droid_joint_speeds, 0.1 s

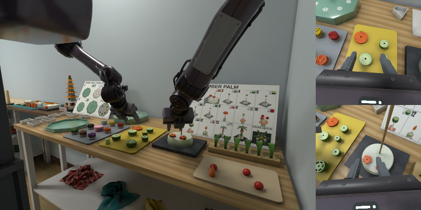R joints -6 74 -52 110 7 -13 -123, 403 -272 876, 63 31 -71, 44 -90 0, 39. L joints 64 5 -118 88 -46 -69 -17, 446 -37 874, 71 1 -71, 1 -100 0, 61. Torso joints 870. Base. Camera -249 -471 1095, 91 38 -18, 39 -92 0

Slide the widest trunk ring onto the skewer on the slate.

[-0.29, 0.67, -0.03, 0.22, 0.25, -0.01, 0.54, 0.64, -0.01, -0.05, -0.16, -0.07, 0.16, 0.04, 0.00, 0.45, 0.000, 0.000, 0.000, 0.00]
